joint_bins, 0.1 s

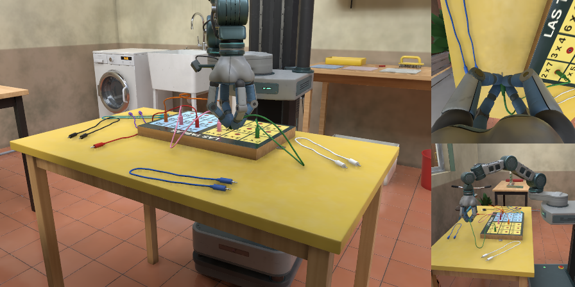R joints 27 -55 53 59 -1 65 -108, 667 179 120, 4 3 -100, -74 67 -1, 11, tips 0 -13 153, 8 0 151, 0 18 156, -18 0 156. Torso joints 574. Base. Camera 1471 548 349, -85 -44 -31, -46 89 -1

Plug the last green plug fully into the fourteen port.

147 109 109 151 126 118 144 0 128 128 128 128 128 128 128 128 128 128 128 128 128 128 128 128
